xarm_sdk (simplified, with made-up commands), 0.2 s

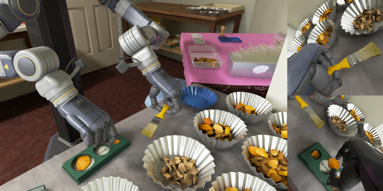R 475 -305 42, 0 1 -100, 98 19 0, 14, tips 17 27 106, 17 66 108, 6 45 64, -10 42 57, -22 42 52. L 551 -99 40, 0 0 -100, -100 -6 0, 4, tips 18 -33 107, 18 -58 108, 6 -45 62, -10 -43 56, -22 -42 51. Base. Camera 787 -550 405, -49 71 -51, 83 56 -2
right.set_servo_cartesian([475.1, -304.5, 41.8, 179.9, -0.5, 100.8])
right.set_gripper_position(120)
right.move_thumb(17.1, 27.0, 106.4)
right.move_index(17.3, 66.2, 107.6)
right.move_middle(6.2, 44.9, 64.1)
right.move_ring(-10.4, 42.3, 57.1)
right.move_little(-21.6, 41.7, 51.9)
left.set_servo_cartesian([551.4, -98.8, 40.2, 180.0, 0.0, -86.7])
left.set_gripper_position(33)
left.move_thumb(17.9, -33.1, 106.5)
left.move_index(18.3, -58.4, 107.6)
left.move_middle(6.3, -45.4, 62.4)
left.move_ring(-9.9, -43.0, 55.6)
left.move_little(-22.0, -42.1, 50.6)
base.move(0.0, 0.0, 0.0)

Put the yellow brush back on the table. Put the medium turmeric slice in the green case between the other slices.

right.set_servo_cartesian([473.9, -305.3, 40.9, 180.0, -0.2, 100.9])
right.set_gripper_position(0)
right.move_thumb(17.0, 29.2, 105.2)
right.move_index(18.2, 60.5, 104.9)
right.move_middle(6.2, 44.9, 64.0)
right.move_ring(-10.2, 42.1, 57.1)
right.move_little(-21.2, 41.6, 51.9)
left.set_servo_cartesian([551.4, -98.8, 40.3, 180.0, 0.0, -86.7])
left.set_gripper_position(0)
left.move_thumb(18.8, -40.3, 103.4)
left.move_index(20.0, -51.3, 103.8)
left.move_middle(6.4, -44.6, 63.1)
left.move_ring(-10.1, -43.3, 55.5)
left.move_little(-21.3, -41.2, 51.2)
